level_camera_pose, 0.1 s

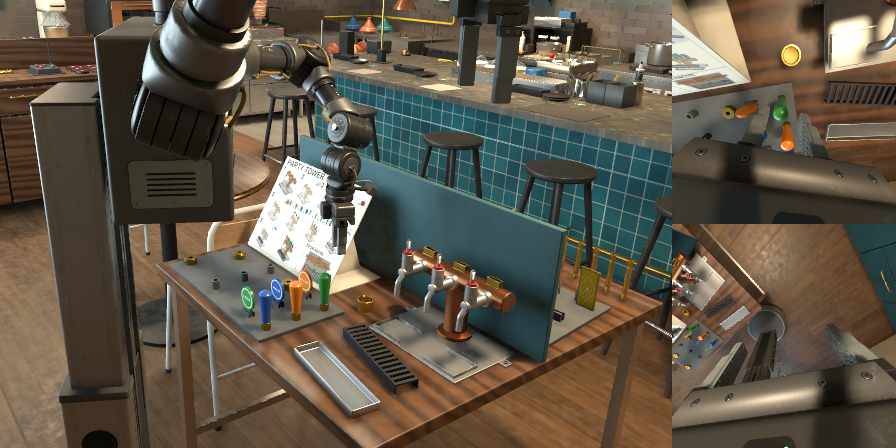R 180 127 807, 0 100 0, 15 0 -99, 110. L 22 635 1496, 0 100 0, 23 0 -97, 40. Base. Camera 817, 1 36 93, 100 -2 0
R545532452500600500515500401110 L505659624500600500523500403040 B500500500

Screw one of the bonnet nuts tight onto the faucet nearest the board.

L492664635500600500516500401040
